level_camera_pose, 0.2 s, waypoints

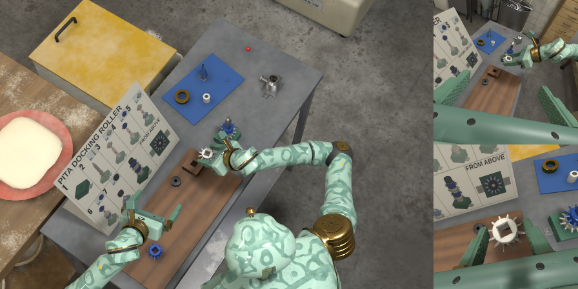R -31 1760 825, -60 68 43, 59 1 81, 55. L -163 1555 586, 34 50 80, 93 -5 -37, 110. Base. Camera 1910, 0 90 44, 100 0 0
R492940456440568543559501581055 L459889396534550580593495463110 B500500500

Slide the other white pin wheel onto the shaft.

R499934467444568547565501576043
